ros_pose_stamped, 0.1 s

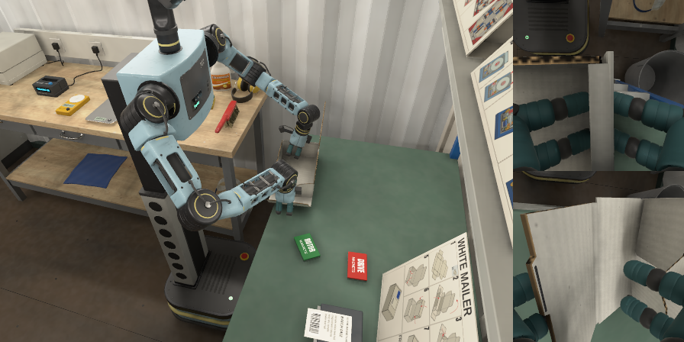R 401 -40 908, -1 35 -94, -3 94 35, 40, tips 18 -28 112, 19 28 112, -19 28 112, -19 -28 112. L 360 273 866, -30 2 -95, -1 100 2, 6, tips 19 11 109, 19 -11 108, -19 -11 106, -19 12 108. Base. Camera 563 -888 1846, -22 71 -67, 97 25 -6
right_pose: {position: {x: 0.4008, y: -0.0401, z: 0.9084}, orientation: {x: 0.017, y: -0.984, z: -0.179, w: 0.004}}
right_gripper: {position: 0.0399}
right_thumb: {thumb_x: 0.0184, thumb_y: -0.0280, thumb_z: 0.1122}
right_index: {index_x: 0.0186, index_y: 0.0281, index_z: 0.1124}
right_middle: {middle_x: -0.0186, middle_y: 0.0278, middle_z: 0.1122}
right_ring: {ring_x: -0.0186, ring_y: -0.0279, ring_z: 0.1121}
left_pose: {position: {x: 0.3601, y: 0.2729, z: 0.8660}, orientation: {x: 0.004, y: -0.988, z: -0.008, w: 0.151}}
left_gripper: {position: 0.0061}
left_thumb: {thumb_x: 0.0186, thumb_y: 0.0110, thumb_z: 0.1086}
left_index: {index_x: 0.0186, index_y: -0.0113, index_z: 0.1079}
left_middle: {middle_x: -0.0186, middle_y: -0.0109, middle_z: 0.1065}
left_ring: {ring_x: -0.0186, ring_y: 0.0120, ring_z: 0.1083}
base: {forward: 0.0000, left: 0.0000, turn_left: 0.000}

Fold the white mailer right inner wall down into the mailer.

right_pose: {position: {x: 0.4004, y: -0.0158, z: 0.9132}, orientation: {x: 0.017, y: -0.976, z: -0.218, w: 0.004}}
right_gripper: {position: 0.0398}
right_thumb: {thumb_x: 0.0184, thumb_y: -0.0282, thumb_z: 0.1123}
right_index: {index_x: 0.0186, index_y: 0.0281, index_z: 0.1120}
right_middle: {middle_x: -0.0186, middle_y: 0.0281, middle_z: 0.1123}
right_ring: {ring_x: -0.0186, ring_y: -0.0281, ring_z: 0.1119}
left_pose: {position: {x: 0.3587, y: 0.2723, z: 0.8619}, orientation: {x: 0.004, y: -0.987, z: -0.007, w: 0.158}}
left_gripper: {position: 0.0030}
left_thumb: {thumb_x: 0.0186, thumb_y: 0.0095, thumb_z: 0.1080}
left_index: {index_x: 0.0186, index_y: -0.0105, index_z: 0.1074}
left_middle: {middle_x: -0.0186, middle_y: -0.0106, middle_z: 0.1062}
left_ring: {ring_x: -0.0186, ring_y: 0.0097, ring_z: 0.1073}
